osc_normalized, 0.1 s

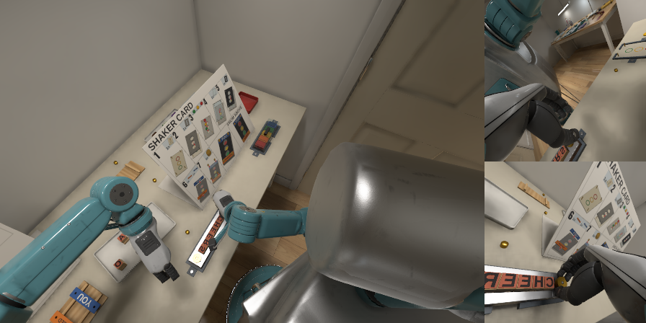R 391 33 844, 3 -6 -100, 99 -12 4, 17, tips 12 31 124, 24 62 125, 6 65 125. L 325 243 943, -5 3 -100, 98 18 -4, 34, tips 15 -22 124, 24 -71 125, 6 -71 125. Base. Camera 167 146 1528, 43 -33 -84, -55 -83 4

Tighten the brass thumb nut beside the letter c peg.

[0.000, 0.000, 0.000, 0.000, 0.000, 0.000, 0.59, 0.000, -0.010, 0.001, 0.002, 0.012, 0.001, 0.000, 0.010, 0.001, 0.000, 0.000, 0.000, 0.000, 0.000, 0.000, 0.30, 0.000, 0.000, 0.000, 0.000, 0.000, 0.000, 0.000, 0.000, 0.000, 0.000, 0.000, 0.000]
